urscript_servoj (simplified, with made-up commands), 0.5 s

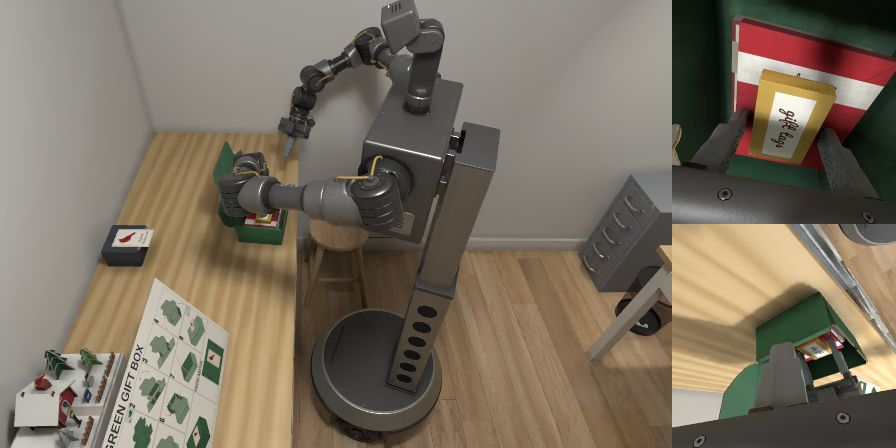R joints 84 56 -112 96 -37 16 52, 520 -299 950, 11 56 -82, -98 18 0, 0. L joints 71 -2 -105 69 -52 -11 83, 514 -78 850, 8 -30 -95, 97 25 0, 68. Torso joints 847. Base. Camera -39 970 1976, 19 -68 -71, -95 -31 5
right: servoj([1.4603, 0.9849, -1.9464, 1.6789, -0.6381, 0.2828, 0.9079])
right: rq_move(255)
left: servoj([1.2446, -0.0397, -1.8337, 1.2072, -0.9047, -0.1862, 1.4409])
left: rq_move(97)
set_torso([0.847])
set_base([0.000, 0.000, 0.0000])

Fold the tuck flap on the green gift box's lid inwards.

left: servoj([1.3205, -0.0110, -1.7649, 1.3258, -1.0049, -0.1924, 1.5281])
